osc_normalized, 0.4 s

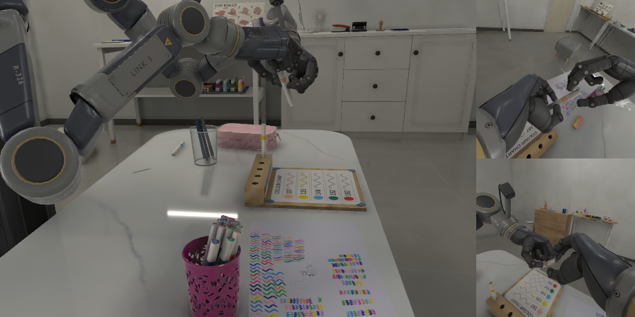R 497 57 306, 23 65 -72, 88 18 44, 26, tips 15 26 124, 23 68 125, 6 67 125, -10 40 66, -21 39 60. L 511 87 262, -39 -69 -61, -91 39 14, 1, tips 18 -34 107, 19 -55 108, 7 -45 64, -10 -43 57, -21 -41 52. Base. Camera 548 -768 404, -15 93 -33, 99 15 -3

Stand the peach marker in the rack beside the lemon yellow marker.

[0.003, 0.002, 0.000, 0.000, 0.000, 0.000, 0.66, -0.001, 0.033, 0.000, 0.000, -0.029, 0.000, 0.000, -0.026, 0.001, 0.000, 0.000, 0.000, 0.000, 0.000, 0.000, 0.000, 0.000, 0.000, 0.000, 0.000, 0.000, 1.00, 0.000, 0.000, 0.000, 0.000, 0.000, 0.000, 0.000, 0.000, 0.000, 0.000, 0.000, 0.000, 0.000, 0.000, 0.000, 0.000, 0.000, 0.000]
